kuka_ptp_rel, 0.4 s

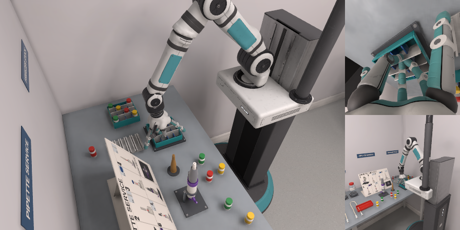R joints 3 35 118 -2 35 87, 475 -26 51, -15 -1 -99, 3 -100 1, 3, tips 0 -8 147, 98 -31 142, 6 8 147, -7 8 148, -96 -31 143. Torso joints 712. Base. Camera 730 696 947, -27 -65 -71, -92 39 0

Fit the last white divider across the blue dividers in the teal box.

PTP_REL {A1 -0.01, A2 -0.15, A3 0.14, A4 0.00, A5 0.00, A6 0.01}
GRIP(9.7)
SET_thumb({thumb_x 0.0, thumb_y -6.1, thumb_z -0.1})
SET_index({index_x 0.9, index_y -0.6, index_z -0.7})
SET_middle({middle_x 4.0, middle_y 4.0, middle_z 0.0})
SET_ring({ring_x -3.2, ring_y 4.0, ring_z 0.2})
SET_little({little_x -0.1, little_y 0.2, little_z 0.7})
